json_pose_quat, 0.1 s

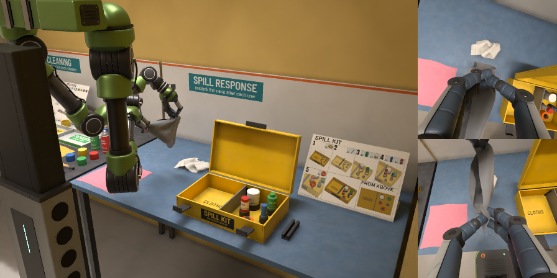R 440 9 1168, 67 -1 -74, 0 -100 1, 0, tips 0 -7 146, 12 3 147, -12 2 147. L 655 6 1173, 38 -1 -93, 16 -98 7, 0, tips 0 7 144, 12 0 145, -12 -3 146. Base. Camera -700 -1068 1736, 78 50 -38, 54 -84 -1
{"right": {"position": [0.440, 0.009, 1.168], "rotation": [0.004, 0.932, 0.000, 0.361], "gripper": 0.000, "thumb": [0.000, -0.007, 0.146], "index": [0.012, 0.003, 0.147], "middle": [-0.012, 0.002, 0.147]}, "left": {"position": [0.655, 0.006, 1.173], "rotation": [0.021, 0.978, 0.085, 0.191], "gripper": 0.000, "thumb": [0.000, 0.007, 0.144], "index": [0.012, 0.000, 0.145], "middle": [-0.012, -0.003, 0.146]}, "base": [0.000, 0.000, 0.000]}

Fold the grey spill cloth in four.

{"right": {"position": [0.437, -0.019, 1.127], "rotation": [0.003, 0.933, -0.001, 0.361], "thumb": [0.000, 0.015, 0.133], "index": [0.012, -0.016, 0.137], "middle": [-0.012, -0.017, 0.137]}, "left": {"position": [0.651, -0.021, 1.133], "rotation": [0.018, 0.978, 0.084, 0.191], "thumb": [0.000, -0.009, 0.135], "index": [0.012, 0.011, 0.138], "middle": [-0.012, 0.013, 0.138]}}
